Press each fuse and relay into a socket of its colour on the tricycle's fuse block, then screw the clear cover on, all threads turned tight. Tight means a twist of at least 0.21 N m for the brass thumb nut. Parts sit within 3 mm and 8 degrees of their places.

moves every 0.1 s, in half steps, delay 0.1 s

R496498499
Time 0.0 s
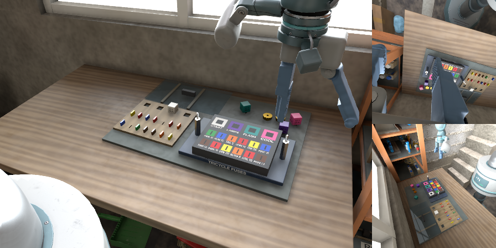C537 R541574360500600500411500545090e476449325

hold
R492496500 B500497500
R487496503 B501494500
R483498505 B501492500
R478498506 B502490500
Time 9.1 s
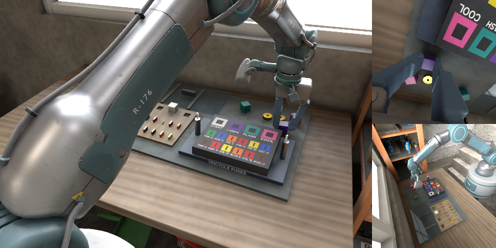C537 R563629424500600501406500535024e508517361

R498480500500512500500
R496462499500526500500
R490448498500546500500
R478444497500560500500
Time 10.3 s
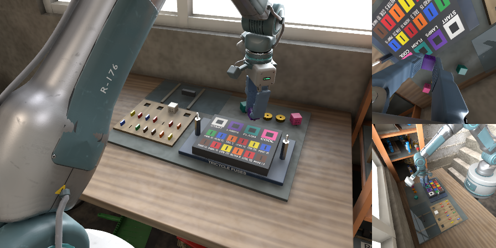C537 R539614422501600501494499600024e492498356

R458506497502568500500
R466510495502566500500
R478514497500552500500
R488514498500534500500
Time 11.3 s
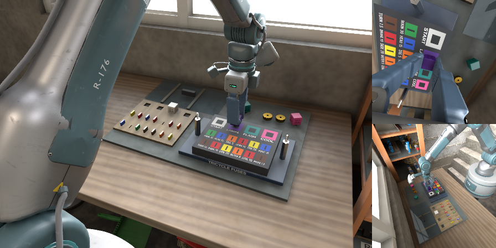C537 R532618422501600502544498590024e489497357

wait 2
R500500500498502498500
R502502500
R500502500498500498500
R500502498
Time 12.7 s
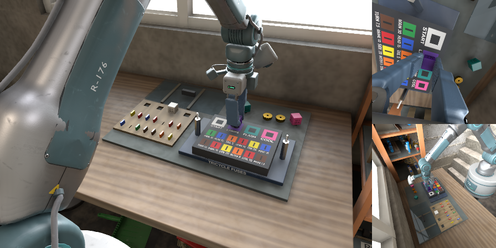C537 R531620423503600500545499589025e490499359

R503536496
R503516495
R503504495
R503498495
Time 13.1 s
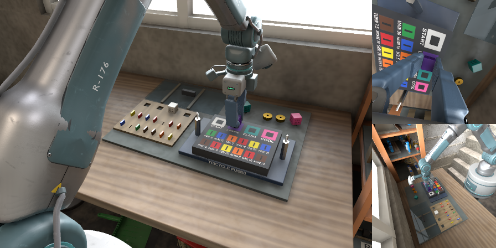C537 R531620423502600500545499589024e490499358

hold
R501498496
hold
hold
R501492496
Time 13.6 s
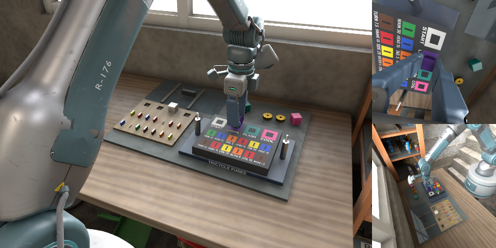C537 R532620422502600500545499589024e490498358

R500488498
R498484498
R496484499
hold
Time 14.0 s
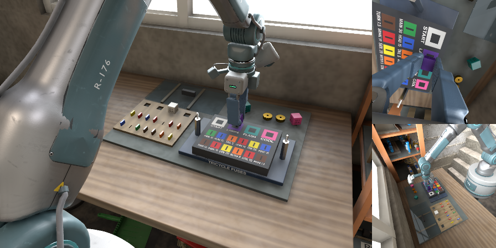C537 R532618422502600501545498589024e489497357

hold
hold
hold
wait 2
R496500499503500507500
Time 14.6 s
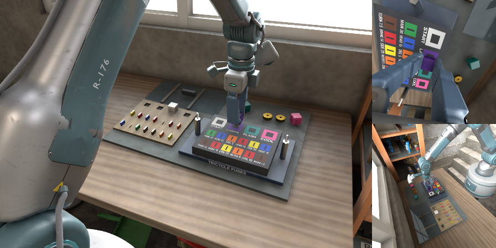C537 R532618422502600501545499589024e489497357

R494504501506500511500
R496504501
R498504500503500505500
R498504500
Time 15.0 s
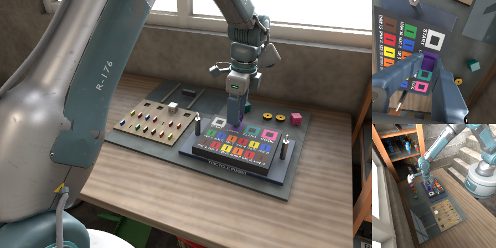C537 R531619423497600503545499589024e491498357

R498508500
R498518500
R498530498
R500542498
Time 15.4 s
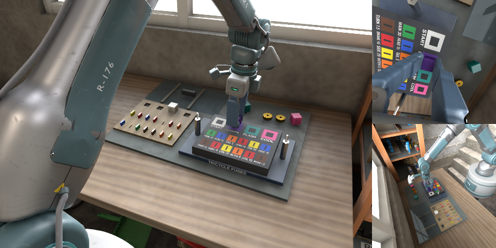C537 R531620423496600503545499589024e491499358

R500552498
R500552498
R498544498
R498526498
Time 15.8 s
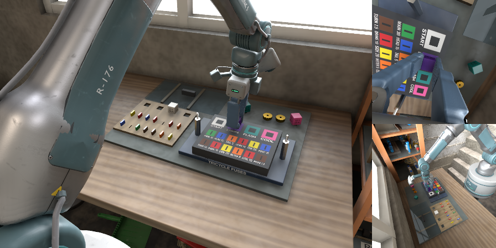C537 R531621423495600503545499589024e492501359

R498506498
R498496498
R498488498
hold
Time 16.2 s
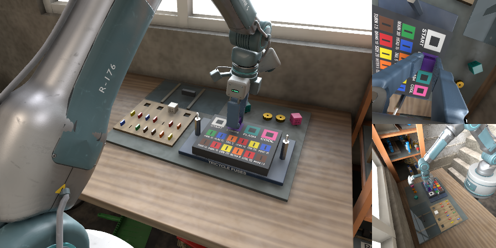C537 R531621423495600503545499589024e492499358

hold
R498486498501500496510
R498486498500500498508
R498488498
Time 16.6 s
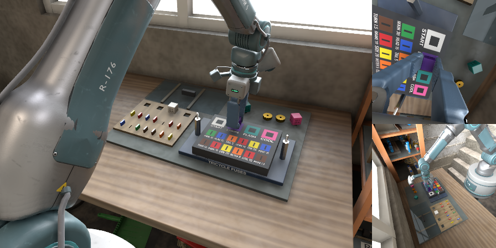C537 R531620423496600504545498589034e491498357

R498498498498500500500
R498498498
R502478502500506500500
R508458512500514500500
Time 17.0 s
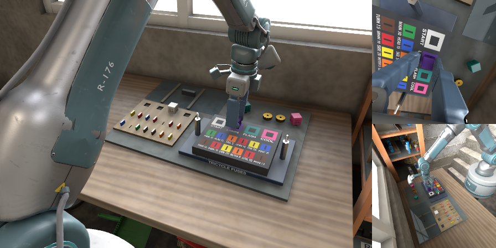C537 R531619423496600503546499589032e491498357

R525456546498530498500
R541476580496546497500
R548494602496554497500
R549504600498556498500
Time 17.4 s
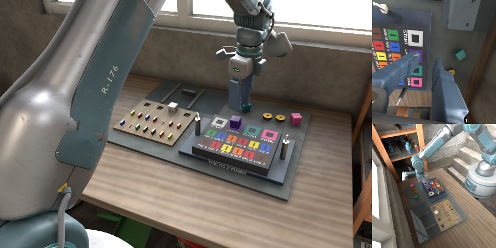C537 R539613437498600502569500572032e494506364

R542514582499558496500
R532524564499558496500
R518532541498552498500
R508532520498546498500
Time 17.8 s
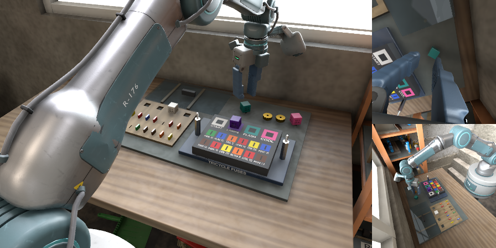C537 R545617451500600500592500540032e498523374

R503520505500528498500
R500506500
hold
R498498498500500500500
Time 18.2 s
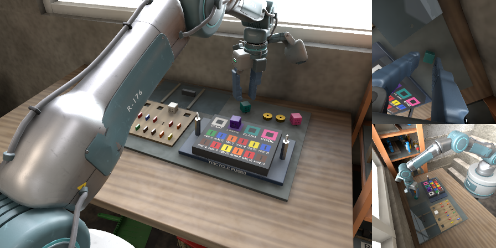C537 R546620452501600500596499528032e498526375

hold
hold
R498510498
R498522498500502500500
R498530498500504502500
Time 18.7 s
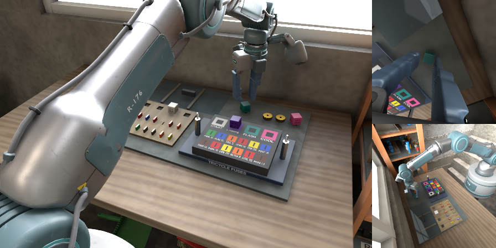C537 R546623452500600500596500527032e498527375

R500526498500504502500
R498522498500502500500
R496518497
R495510497
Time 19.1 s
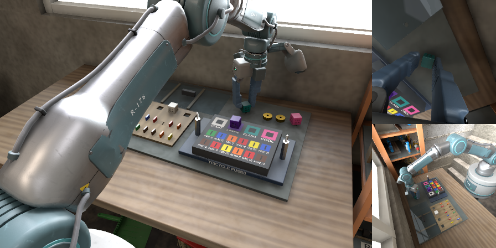C537 R546628452500600500597500526032e499530376

R495502497500500500468
hold
hold
hold
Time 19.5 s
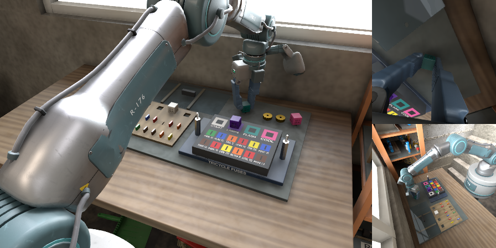C537 R545629452500600500597500526025e499530376

R498494498
R498476498500492500500
R498454491500480500500
R496432471500468498500
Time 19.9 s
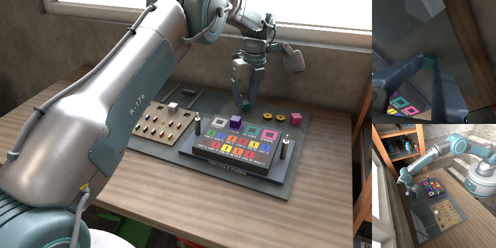C537 R545625452500600500595500532024e499528375

R493426445500458498500
R489440414500452500500
R487466393500450500500
R488488391500452500500
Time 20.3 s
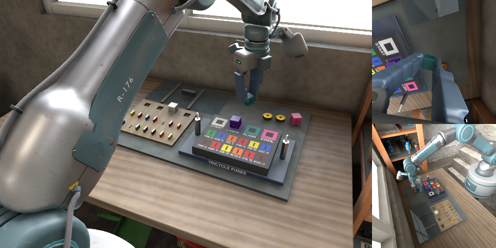C537 R544614436501600501580499560024e496508364

R489498404500452500500
R492506423498452502500
R492510439498454500500
R494516460498464500500
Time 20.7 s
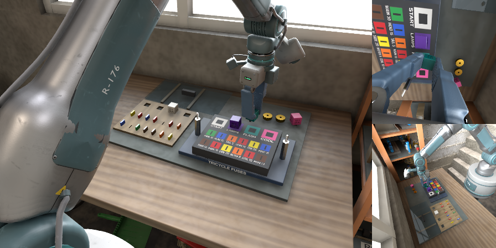C537 R543615420501600501555499584024e494498355

R496518479500476500500
R497512493500488500500
hold
hold
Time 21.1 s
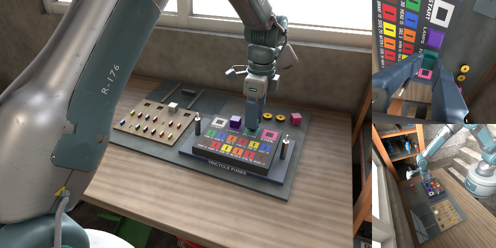C537 R543618417501600501545499589024e495498355

hold
R500500500
R500504498
R500506498
R498508498
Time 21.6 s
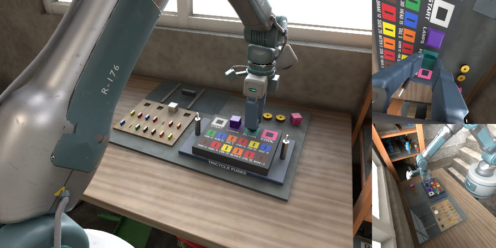C537 R543619417501600501545499589024e495499355

R500518498
R500532498
R500542498
R500548498
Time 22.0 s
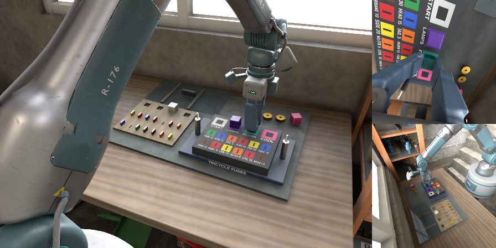C537 R543621417501600501545499589024e496500356

R500548498
R500544498
R501528496
R501512496
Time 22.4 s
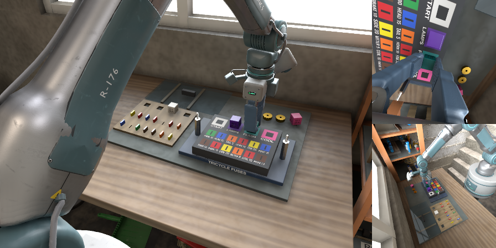C537 R543621417501600501545499589024e496500356

R501502496
R500494498
hold
hold
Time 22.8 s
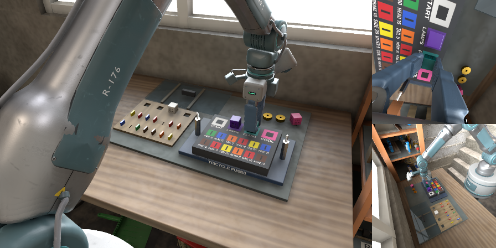C537 R543621417501600501545499589024e495500355

R500494498500500500510
R500494498500500500508
hold
hold
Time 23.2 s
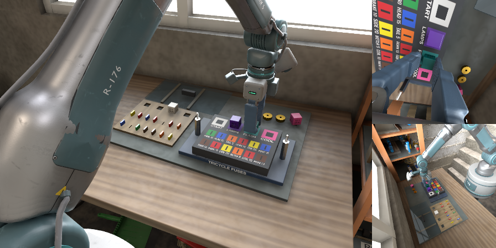C537 R543620417501600501545499589032e495499355

R498492498500498500500
R500476500500492500500
R502460500500480500500
R513462505502452500500
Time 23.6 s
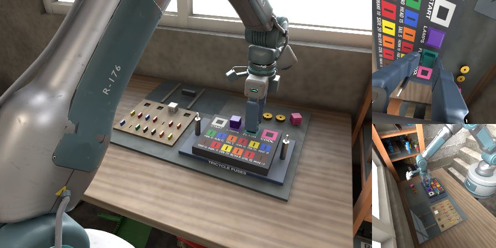C537 R543616417501600501539499592032e495498354

R525476509500424500500
R534490511500410502500
R538492512500406502500
R542492513500406500500
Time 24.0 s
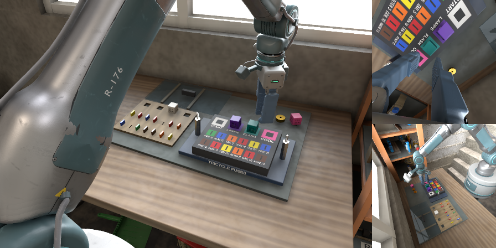C537 R550613420500600501482499598032e498501355

R544494513500406500500
R546496514500406500500
R548498514500406500500
R546498514500406500500
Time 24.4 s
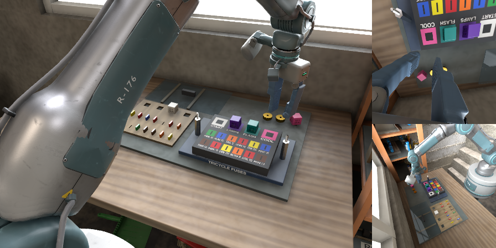C537 R560613423499600500424500565032e503508357

R542500513500406500500
R538500512500406500500
R536502512500406498500
R533504509500408498500
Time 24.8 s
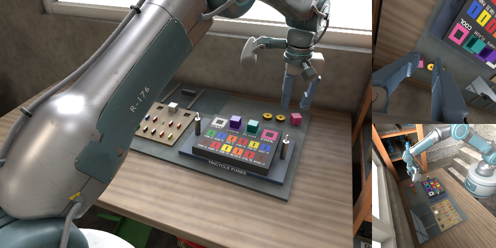C537 R568613426500600500400500504032e508515360

R531504508500408500500
R527506508500406500500
R525510509500406498500
R519512506502406498500
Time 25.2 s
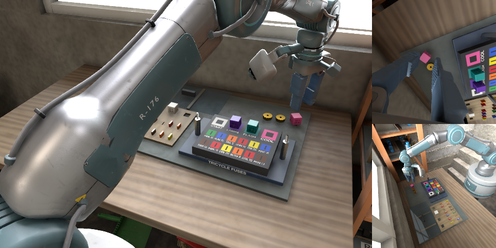C537 R575615428500600500419500441032e512522362

R515512505500406500500
R510514502500406500500
R506516501500408498500
R502514500502414498500
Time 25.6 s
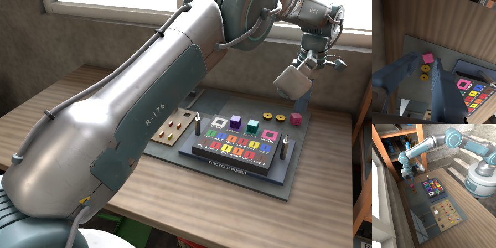C537 R578619429500600500473500404032e514526363

R500512500502424498500
R498506500500454500500
R496500497500482500500
hold
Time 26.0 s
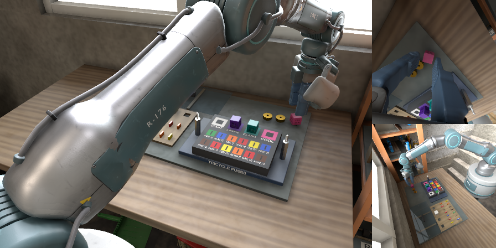C537 R578621429500600501509501400032e515528363

hold
hold
hold
R498508500
R498520500500502500500
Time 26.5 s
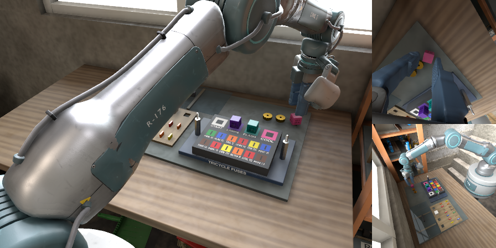C537 R578621429500600501509501400032e515528363

R496528499
R498526500
R496522499
R498518500
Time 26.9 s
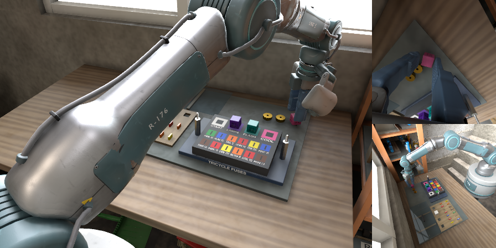C537 R578627429500600501508501400032e516531364

R498510502
R497504504500502500468
hold
hold
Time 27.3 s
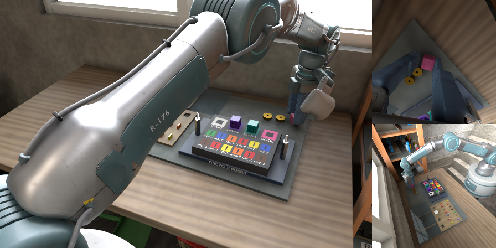C537 R578629430500600501507501400025e516532364

hold
R496492499
R496474497500504498500
R493452494500512498500
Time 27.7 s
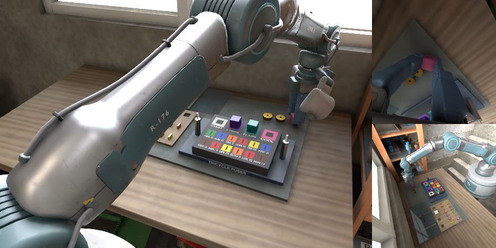C537 R578628430500600501506501400024e515531364

R475432481500520500500
R454428464498526502500
R430442443498530500500
R415466429498532500500
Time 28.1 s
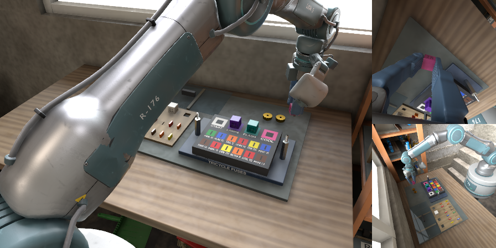C537 R570615423501600501488501401024e509514358

R413486427500532502500
R423496437500530502500
R437506448498530502500
R449510459498530502500
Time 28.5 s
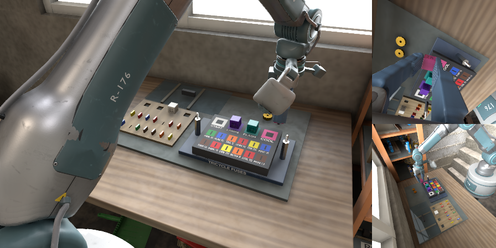C537 R555614410501600501467501406024e500498350

R466516475498524502500
R482518486500514502500
R493514494500506500500
R496504497500502500500
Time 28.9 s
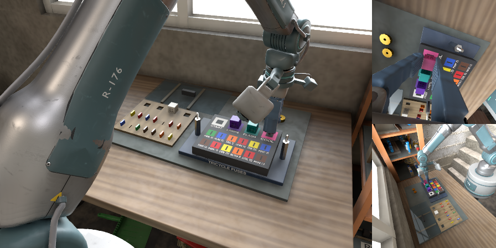C537 R551618406500600500455500411024e499497349

hold
hold
R500500500502500500500
R500504502502502502500
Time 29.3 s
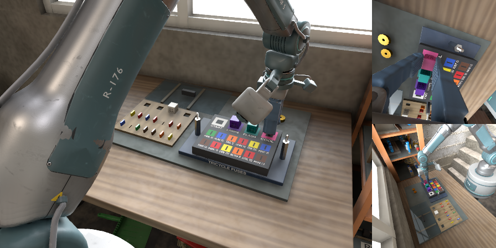C537 R551618406500600500455500411024e499497349

R498506502
R498508500
R498518502
R498532502
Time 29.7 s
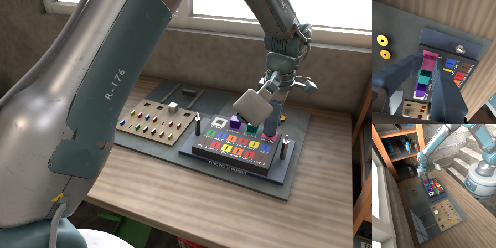C537 R551619406499600501454500411024e500498350

R498544502
R498554502
R498554502
R498544502
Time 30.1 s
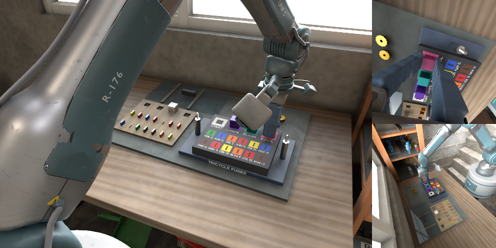C537 R551621406500600502454501411024e501499351

R498528502
R498512502
R498502502
R498494502
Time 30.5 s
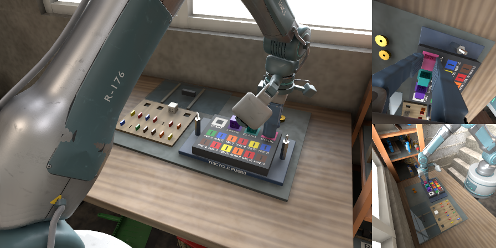C537 R551621406499600501454501411024e500499350

hold
hold
R498494502500498500510
R498494502500498500508
hold
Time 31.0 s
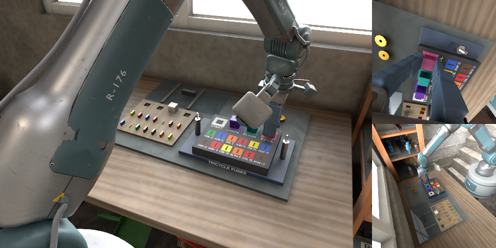C537 R551621406499600500455500411024e500498350

hold
R498490502
R491472502
R482454508502500498500
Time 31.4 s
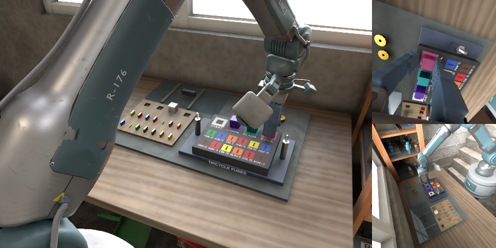C537 R550620406499600500455499411033e499498350

R449456530
R414470552
R390486569
R383492574
